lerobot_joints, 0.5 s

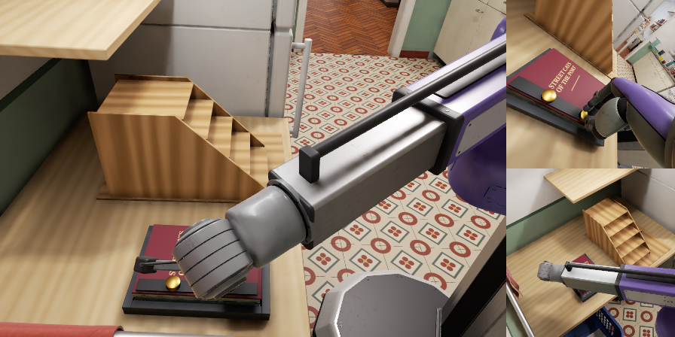R joints -57 81 199 -27 -105 131, 454 465 66, 1 1 -100, 26 -97 -1, 4, tips 11 38 119, 23 57 121, 6 58 121, -8 29 64, -17 31 56. Torso joints 699. Base. Camera 288 774 576, 29 -73 -62, -92 -40 4
{"j1.pos": -57.5, "j2.pos": 80.6, "j3.pos": 198.7, "j4.pos": -27.4, "j5.pos": -105.0, "j6.pos": 131.2, "grip.pos": 5, "thumb_x.pos": 11.4, "thumb_y.pos": 38.2, "thumb_z.pos": 119.4, "index_x.pos": 22.5, "index_y.pos": 57.2, "index_z.pos": 121.4, "middle_x.pos": 5.6, "middle_y.pos": 58.1, "middle_z.pos": 121.1, "ring_x.pos": -8.0, "ring_y.pos": 28.7, "ring_z.pos": 64.1, "little_x.pos": -17.0, "little_y.pos": 30.6, "little_z.pos": 56.1, "t1.pos": 698.7, "forward.pos": 0.0, "left.pos": 0.0, "turn_left.pos": 0.0}

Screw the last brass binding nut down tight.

{"j1.pos": -55.9, "j2.pos": 80.7, "j3.pos": 222.0, "j4.pos": -22.0, "j5.pos": -110.8, "j6.pos": 141.8, "grip.pos": 0, "thumb_x.pos": 16.9, "thumb_y.pos": 49.6, "thumb_z.pos": 115.0, "index_x.pos": 22.0, "index_y.pos": 55.9, "index_z.pos": 120.8, "middle_x.pos": 5.4, "middle_y.pos": 54.2, "middle_z.pos": 119.3, "ring_x.pos": -8.3, "ring_y.pos": 28.9, "ring_z.pos": 62.4, "little_x.pos": -16.5, "little_y.pos": 30.6, "little_z.pos": 56.9, "t1.pos": 698.5, "forward.pos": 0.0, "left.pos": 0.0, "turn_left.pos": 0.0}
